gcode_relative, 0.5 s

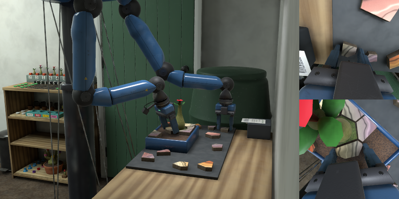R 355 14 84, 22 25 -94, 76 -66 0, 76. L 573 269 35, 0 0 -100, -100 4 0, 52. Base. Camera 782 -1490 546, -32 92 -20, 94 33 -1

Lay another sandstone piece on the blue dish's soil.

T1 G91 G1 X1.4 Y1.0 Z-4.0 A0.0 B0.0 C0.0 S66.5
